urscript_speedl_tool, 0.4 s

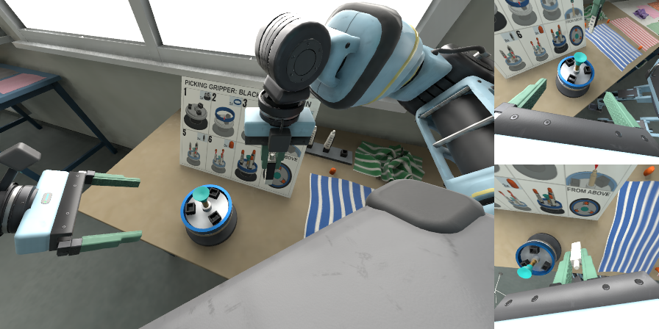R 52 274 236, 0 100 1, 100 0 -1, 17. L -218 292 140, 72 62 32, 40 0 -91, 108. Base. Head -25 50. Camera 1282, 0 77 64, 100 0 0

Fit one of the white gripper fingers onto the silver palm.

speedl(in_tool([-0.041, -0.194, 0.009, 0.01, 0.00, 0.54]), a=5) # right
rq_move(229) # right
speedl(in_tool([0.000, 0.000, 0.000, 0.00, 0.00, 0.00]), a=5) # left
rq_move(4) # left
set_base([0.000, 0.000, 0.000])
set_head([0.00, 0.00])
